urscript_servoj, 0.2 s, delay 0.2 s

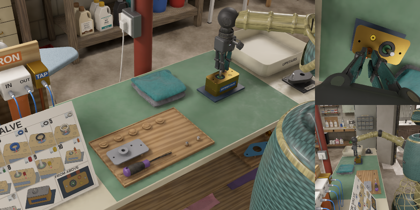R joints 109 60 72 97 98 88 -143, 761 -410 101, 0 -1 -100, 3 100 -1, 15. Torso joints 522. Base. Camera -243 816 1043, 61 -52 -60, -63 -77 3
servoj([1.8970, 1.0460, 1.2538, 1.6924, 1.7189, 1.5296, -2.4926])
rq_move(221)
set_torso([0.522])
set_base([0.000, 0.000, 0.0000])

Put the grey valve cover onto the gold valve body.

servoj([1.9375, 1.0312, 1.2655, 1.6962, 1.7486, 1.5703, -2.4742])
rq_move(151)
set_base([0.000, 0.000, -0.0004])
